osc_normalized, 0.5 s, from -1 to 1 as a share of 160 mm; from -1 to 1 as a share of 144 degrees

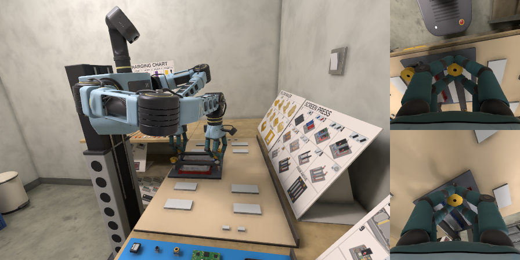R 427 -49 90, 0 0 -100, -49 -87 0, 0, tips 19 -6 130, 19 7 130, -19 8 130, -19 -10 130. L 238 46 75, 0 -1 -100, 18 98 -1, 0, tips 20 6 130, 19 -9 131, -19 -6 130, -19 7 131. Base. Camera 494 -720 410, -21 93 -29, 98 19 -9

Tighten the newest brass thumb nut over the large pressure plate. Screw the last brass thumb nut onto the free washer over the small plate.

[0.006, -0.005, -0.037, 0.000, -0.001, 0.000, 1.00, 0.000, 0.000, 0.000, 0.000, 0.000, 0.000, 0.000, 0.000, 0.000, 0.000, 0.000, 0.000, 0.005, -0.003, 0.000, 0.000, 0.001, 0.063, 0.80, 0.001, 0.082, 0.022, 0.000, -0.108, 0.034, 0.000, -0.115, 0.033, 0.000, 0.121, 0.038, 0.000, 0.000, 0.000]
